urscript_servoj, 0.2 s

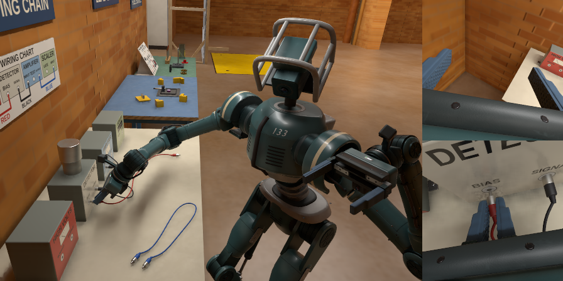R joints 54 39 -56 94 -156 88 71, 603 -289 61, 56 -34 -76, -51 -86 1, 11. L joints -8 62 79 142 -93 87 21, 315 393 404, 97 -6 -24, -8 -100 -5, 110. Torso joints 377. Base. Camera 817 704 755, -51 -75 -43, -84 55 5
servoj([0.9441, 0.6804, -0.9725, 1.6339, -2.7226, 1.5396, 1.2456]) # right
rq_move(229) # right
servoj([-0.1465, 1.0843, 1.3791, 2.4785, -1.6230, 1.5195, 0.3614]) # left
rq_move(0) # left
set_torso([0.377])
set_base([0.000, 0.000, 0.0000])

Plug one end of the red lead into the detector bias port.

servoj([0.9543, 0.6724, -0.9712, 1.5938, -2.7194, 1.5155, 1.2273]) # right
rq_move(255) # right
servoj([-0.1476, 1.0859, 1.3764, 2.4784, -1.6252, 1.5174, 0.3627]) # left
